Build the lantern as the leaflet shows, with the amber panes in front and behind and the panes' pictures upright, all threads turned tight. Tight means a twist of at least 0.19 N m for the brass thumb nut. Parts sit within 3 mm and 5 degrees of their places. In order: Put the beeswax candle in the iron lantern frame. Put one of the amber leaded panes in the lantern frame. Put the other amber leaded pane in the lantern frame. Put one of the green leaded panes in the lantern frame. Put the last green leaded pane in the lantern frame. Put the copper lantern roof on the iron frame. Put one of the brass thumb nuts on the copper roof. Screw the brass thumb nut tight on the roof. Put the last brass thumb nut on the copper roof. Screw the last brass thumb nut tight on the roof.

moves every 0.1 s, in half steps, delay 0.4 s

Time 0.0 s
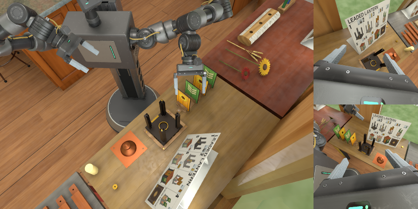C562 R420665395572565474485478404110e313638399 L522700371499568426400495497110e563668465

hold
B504500503
B513500511
B527501523
L501504494 B540501535
R503504488 B551502543
B559503550
B563503554
B565503554
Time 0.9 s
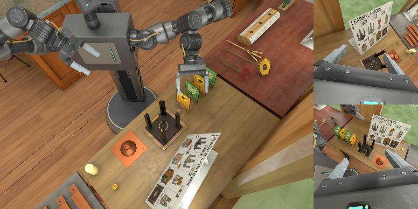C562 R423665389573564476489477403110e315638391 L526699370503567426400495492110e563668464

L502500500 B563503553
B559503550
B550502542
B539501532
B527501523
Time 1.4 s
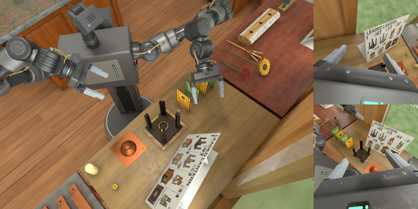C562 R439665361576565490507478403110e332638345 L544700361516568428404495474110e562668462

B513500512
L495496505
hold
hold
L500500498
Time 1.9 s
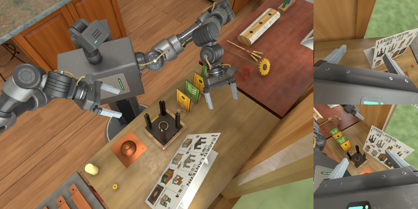C562 R453666344576565500519478404110e351638312 L557700357525568431408495462110e562668460

hold
hold
hold
R485516493507506506468
R471536481514512509500
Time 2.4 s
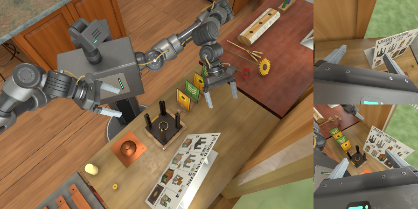C562 R453665344576565500519478404110e351638311 L557700357525568431408495462110e562668459

R456560467521520515500
R446572459526526520500
R433590452531534526500
R424598448533538528500
R419610443534544530500e446542484
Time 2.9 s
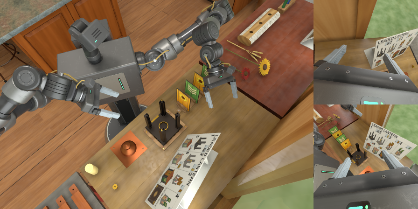C562 R450670342574568500515484403086e350640310 L557700357525568431408495462110e562668459

R415614440534548532500e440532493
R413618439533550534500e446530496
R413616441529552533500e451524499
R413618441527554533500e462526497
R413616441523558534500e469516501
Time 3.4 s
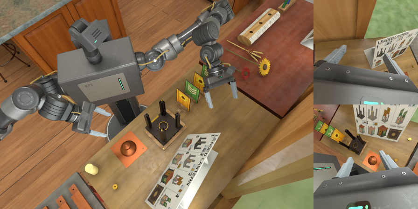C562 R433692330558581500486510402078e340650305 L557700357525568431408495462110e562668459

R414618444521560535500e482518496
R416618446517560535500e493514496
R421614451515560534500e504512493
R426608456511558531500e514510493
R437598463506552528500e522518486
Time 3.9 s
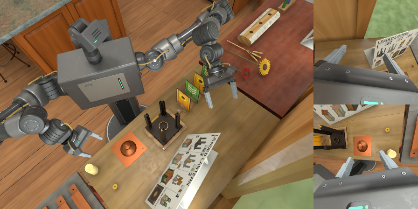C562 R413720317535594500441522422078e329656304 L557700357525568431408495462110e562668459

R449586472502546525500e530516484
R463570481501536521500e534508487
R474552486500528516500e529506490
R485530493500516510500e518506494
hold
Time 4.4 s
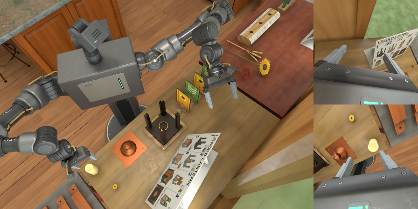C562 R395746306510600500409509460078e329660302 L557700357525568431408495462110e562668459

hold
hold
R500500500
hold
hold
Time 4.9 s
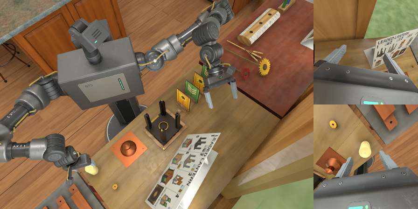C562 R391755304500600500403500476078e335662300 L557700357525568431408495462110e562668459

R502520502
R503540503
R503558503
R502560500
R500556502
R500546502
R500528500
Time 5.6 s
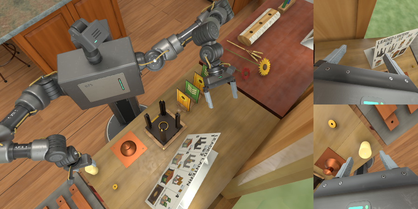C562 R391758304500600500403500476078e336665299 L557700357525568431408495462110e562668459

hold
R500502500
R500500500500502500500
hold
R500500500
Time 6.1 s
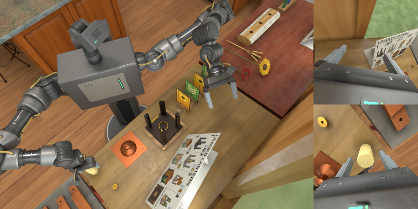C562 R391770305500600500403500476078e338674295 L557700357525568431408495462110e562668459

hold
R500500500500500500460
R500500500500500500460
R500500500500500500460
hold
R500500500500500500460
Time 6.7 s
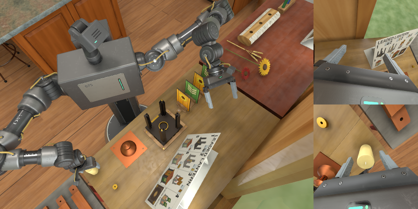C562 R391770305500600500403500476078e338674295 L557700357525568431408495462110e562668459

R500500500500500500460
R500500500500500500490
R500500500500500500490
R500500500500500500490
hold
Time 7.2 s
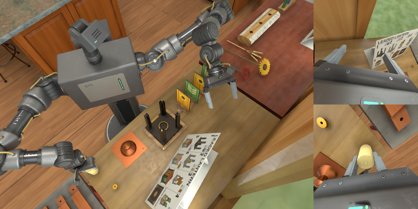C562 R392770305500600500403500476043e338674295 L557700357525568431408495462110e562668459

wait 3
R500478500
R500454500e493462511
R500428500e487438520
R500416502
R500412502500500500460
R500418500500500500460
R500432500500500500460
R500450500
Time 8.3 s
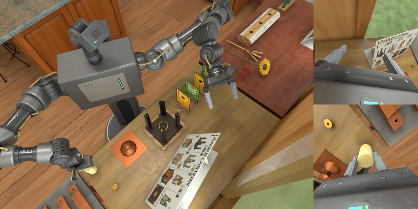C562 R391761304500600500403500476044e337668297 L557700357525568431408495462110e562668459

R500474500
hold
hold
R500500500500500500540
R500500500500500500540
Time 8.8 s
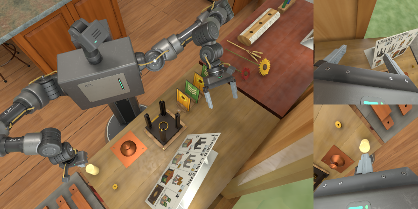C562 R392745305500600499403500476000e334656303 L557700357525568431408495462110e562668459

R500500500500500500540
R500500500500500500540
R500500500500500500540
R500500500500500500536
hold
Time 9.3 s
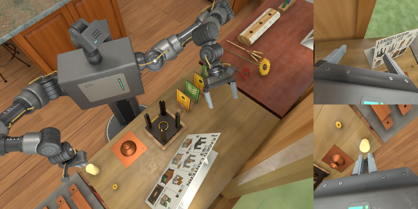C562 R392745305500600500403500476020e333655303 L557700357525568431408495462110e562668459

hold
hold
hold
hold
hold
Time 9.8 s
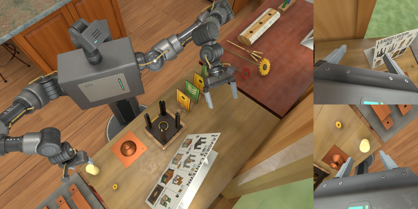C562 R392745305500600500403500476078e333655303 L557700357525568431408495462110e562668459

R500522500
R502544498
R502570498
R505578497
R504582499500498500500
R504576499
R500566500e512544484
R500554500
R500534500
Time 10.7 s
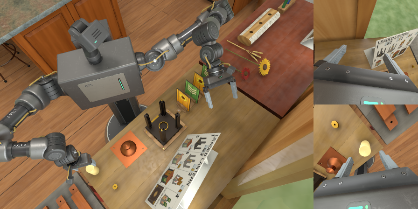C562 R392755304500600500403500476078e336663299 L557700357525568431408495462110e562668459

hold
hold
hold
R498498500500500500460
R498500500500500500460
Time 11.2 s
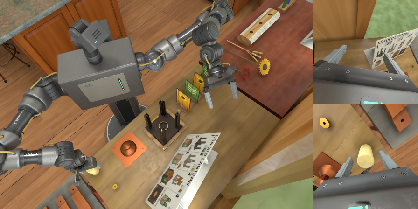C562 R393770304500600500403500476078e339674295 L557700357525568431408495462110e562668460

R500500500500500500460
R500500500500500500460
R500500500500500500460
R500500500500500500490
R500500500500500500490
R500500500500500500490
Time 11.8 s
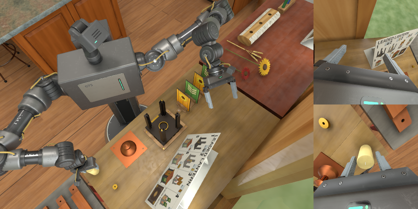C562 R393770304500600500403500476049e339674295 L557700357525568431408495462110e562668459

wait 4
R500478500
R500454500
R500428500
R500416502
R500412502
R500416500e486440526
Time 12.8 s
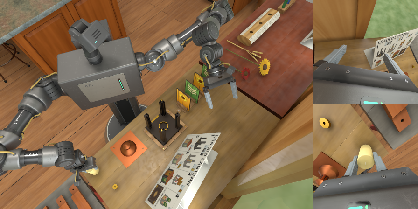C562 R393768304500600500403500476043e339674295 L557700357525568431408495462110e562668459

R500432500e488448524
R500448500e492460519
R500470500
R500486500
hold
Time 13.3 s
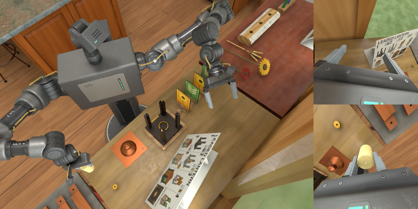C562 R393749304500600499403500476043e335660300 L557700357525568431408495462110e562668459

hold
B500500501
B497500507
B491500519
B484500534
R501496504500500500500 L502498509 B478499546
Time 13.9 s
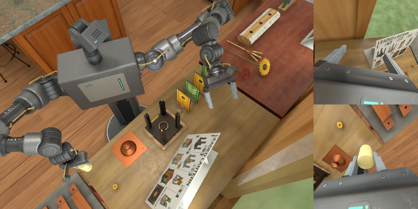C562 R393744304500600500403500476043e335655303 L557700357525568431408495462110e562668459

L502498511 B472499557
R501496504 B468498565
R500498502 B465498572
L497498503 B464498576
R500500500 B463498577
